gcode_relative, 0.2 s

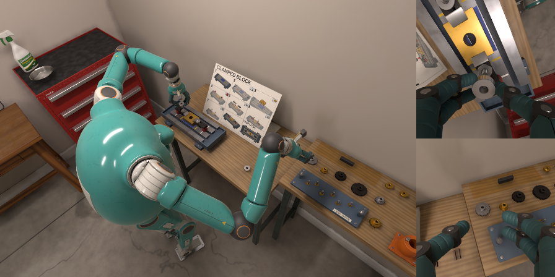R 564 -391 230, 69 -6 -72, -9 -100 0, 41, tips 0 -30 145, 12 29 146, -12 29 147. L 359 244 157, 5 8 -100, -94 33 -2, 21, tips 0 19 145, 12 -19 146, -12 -19 146. Base. Camera 5 -710 1066, 28 56 -78, 82 -56 -11

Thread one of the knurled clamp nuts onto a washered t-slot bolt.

T1 G91 G1 X0.0 Y0.0 Z0.0 A0.0 B0.0 C0.0 S42.0
T2 G91 G1 X0.4 Y0.1 Z-3.1 A-0.6 B0.1 C0.0 S5.8
